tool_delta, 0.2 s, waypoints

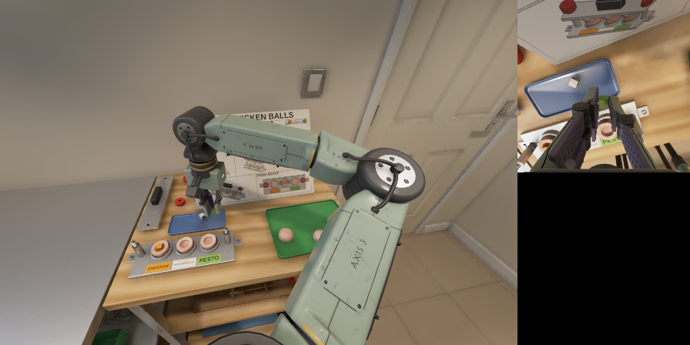R -131 400 364, 0 100 0, 99 0 -16, 14. Base. Camera 476, 0 60 80, 100 0 0

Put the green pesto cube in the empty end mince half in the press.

R456505498500500573498 B500500500
